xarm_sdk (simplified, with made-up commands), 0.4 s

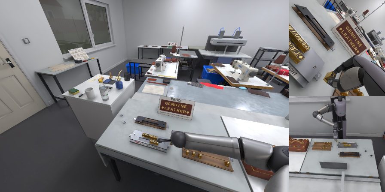R 496 -174 83, 0 0 -100, 95 -31 0, 4, tips 13 28 104, 13 52 106, 6 38 53, -8 36 47. Base. Camera 139 -2 671, 82 0 -57, 0 -100 0
arm.set_servo_cartesian([496.3, -174.4, 83.3, -179.9, 0.1, 72.2])
arm.set_gripper_position(42)
arm.move_thumb(12.8, 28.3, 104.4)
arm.move_index(12.8, 52.0, 105.6)
arm.move_middle(5.7, 37.7, 52.5)
arm.move_ring(-8.4, 36.0, 47.5)
base.move(0.0, 0.0, 0.0)

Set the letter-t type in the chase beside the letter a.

arm.set_servo_cartesian([535.7, -45.3, 75.3, -179.9, -0.1, 72.3])
arm.set_gripper_position(0)
arm.move_thumb(13.6, 37.9, 101.3)
arm.move_index(14.2, 41.3, 102.4)
arm.move_middle(5.7, 37.8, 52.3)
arm.move_ring(-8.4, 35.7, 47.7)
base.move(0.1, 0.0, 0.0)
